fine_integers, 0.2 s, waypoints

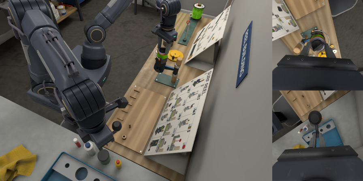R 448 -351 285, 0 0 -100, 89 -45 0, 9. L 463 246 220, 0 0 -100, -88 48 0, 50. Base. Camera 624 -494 802, -24 57 -79, 91 41 2
44834,-35096,28527,-26746,-16394,-33,890,46299,24607,21970,15987,-27039,1,4993,0,0,0

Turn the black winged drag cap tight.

44868,-32520,27356,-26121,-16328,-971,11,46198,24673,24285,16040,-27128,65,4993,11,-8,2
